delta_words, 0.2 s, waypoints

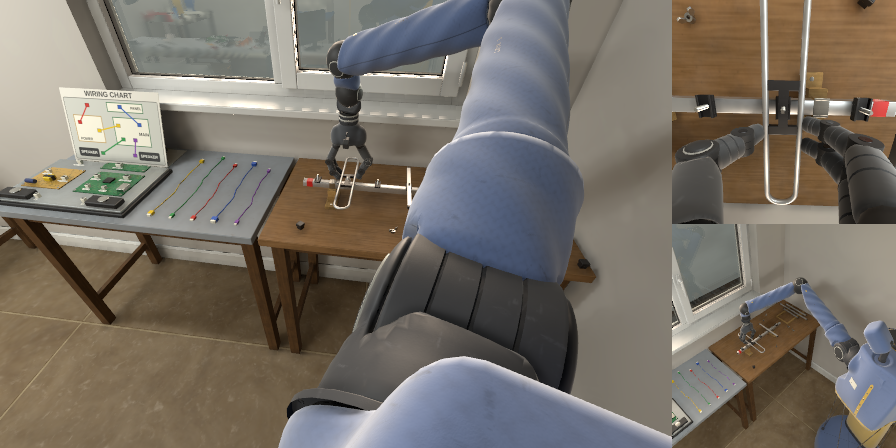R 41 553 923, 2 100 1, -98 2 20, 46, tips 0 -36 176, 15 31 178, -15 33 178. Base. Head -63 40. Camera 653, 0 65 76, 100 0 0

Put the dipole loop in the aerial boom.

R right 0 close 13t500499500i500501500m500501500
